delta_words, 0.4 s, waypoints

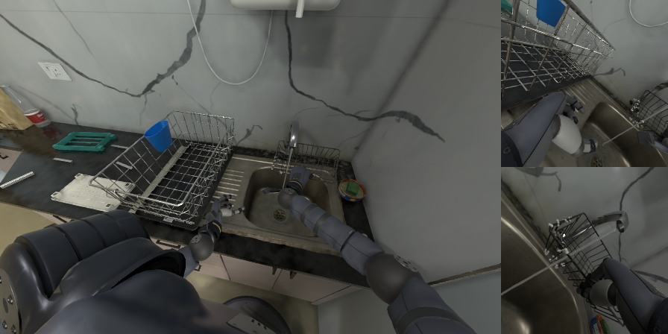R 233 584 496, 53 74 41, 14 -55 82, 0, tips 13 49 123, 21 46 124, 4 53 125, -12 47 120, -28 50 110. L -55 584 366, 77 36 53, 59 -7 -80, 35, tips 15 -12 125, 15 -82 126, 6 -44 74, -10 -40 66, -22 -39 60. Base. Head 30 46. Camera 843, 0 72 70, 100 0 0

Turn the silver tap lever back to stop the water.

R right 16 up 5 near 15 tipnear 1 cw 4 tipright 1t503510496i500498499m500496498r500498499l500499499 L right 0 tipaway 0 close 1t500499500i500500500m500500500r500500500l500500500 B500500500 E499500
